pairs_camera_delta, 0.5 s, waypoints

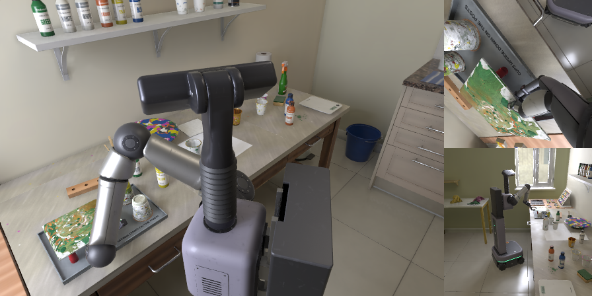R -401 281 884, -67 -33 66, 11 84 53, 0, tips 13 32 104, 18 42 105, 3 43 105, -10 42 102. Base. Camera 784, -2 -83 -55

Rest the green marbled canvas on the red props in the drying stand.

position x=+0 y=+12 z=+8 rotation rx=-6.6 ry=+2.3 rz=-3.2 thumb thumb_x=+4 thumb_y=+35 thumb_z=-21 index index_x=-3 index_y=-27 index_z=-18 middle middle_x=+0 middle_y=-5 middle_z=-2 ring ring_x=+1 ring_y=-4 ring_z=-2 | base forward=+0 left=+0 turn_left=+0.0
